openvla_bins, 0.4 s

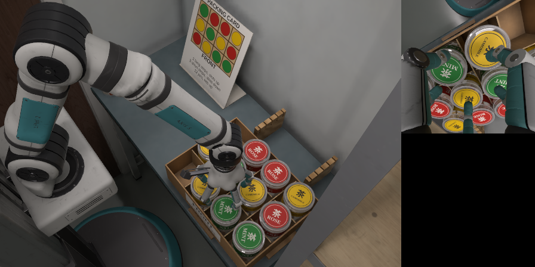R 63 149 1035, 3 53 85, 70 -62 36, 99, tips 0 -57 147, 55 -18 146, 34 46 146, -33 47 146, -55 -18 146. Base. Camera 1155, -2 -52 -85

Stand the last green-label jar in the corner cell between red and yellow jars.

91 70 165 128 128 128 161 128 128 128 128 128 128 128 128 128 128 128 128 128 128 128 128 128 128
